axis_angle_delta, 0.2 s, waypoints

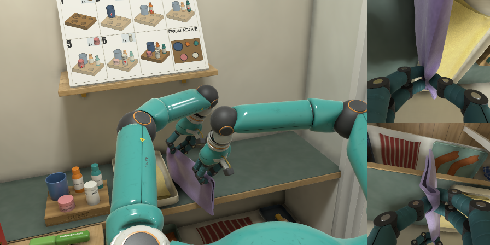R 519 91 124, 38 17 -91, -47 88 -3, 0, tips 0 -2 142, 12 14 145, -12 12 147. L 691 190 118, 21 46 -87, -51 81 30, 3, tips 0 8 144, 12 -13 144, -12 -11 146. Base. Camera -368 128 703, 91 2 -42, 0 -100 -6

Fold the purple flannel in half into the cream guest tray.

right position: -0.1 -0.1 0.0; rotation: -0.79 0.45 -0.41 0.7; thumb: 0.0 1.8 -1.1; index: 0.0 -1.2 -0.4; middle: 0.0 -2.0 -1.0
left position: 0.0 0.1 -0.2; rotation: -0.99 0.10 0.14 0.5; gripper: 0.0; thumb: 0.0 -2.0 -1.1; index: 0.0 1.2 -0.5; middle: 0.0 1.8 -0.8
base: 0.0 0.0 0.0
